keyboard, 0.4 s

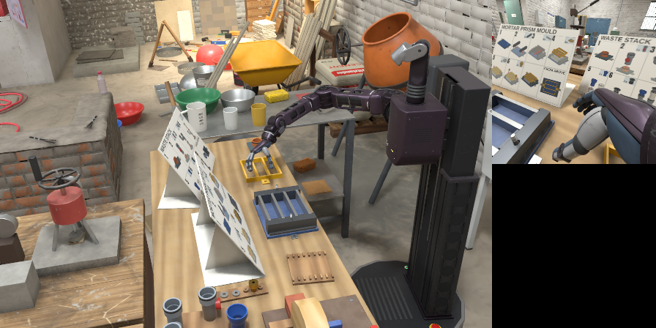R 8 920 1646, 9 82 -57, -97 -6 -23, 72, tips 13 -3 105, 18 82 105, 4 82 105, -11 82 102, -23 80 90. Base. Camera 1031, -3 48 88, 100 6 0

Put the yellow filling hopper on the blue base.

> a2 w92 i5 e2
